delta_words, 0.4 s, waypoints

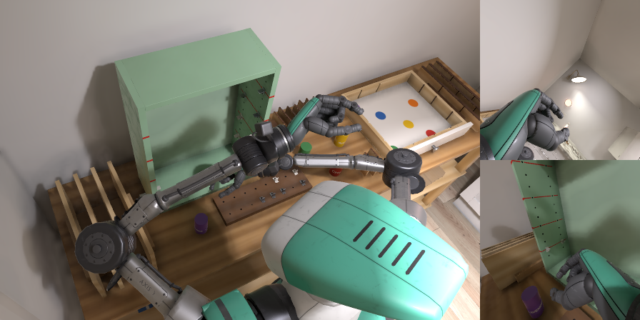R 34 1013 598, -57 59 -57, -80 -23 55, 10, tips 15 29 124, 15 65 126, 6 44 74, -10 41 66, -21 39 59. L 285 551 504, 97 -11 -20, -16 30 -94, 9, tips 15 -30 124, 15 -65 125, 7 -43 74, -10 -40 66, -22 -39 59. Base. Camera 1126, 8 81 57, 99 -10 0

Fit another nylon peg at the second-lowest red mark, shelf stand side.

R right 99 near 6 tipaway 18 ccw 18 tipright 6t500501500i500500500m500500500r500500500l500499499 L right 0 open 1t500500500i500500500m500500500r500500500l500500500 B500500500
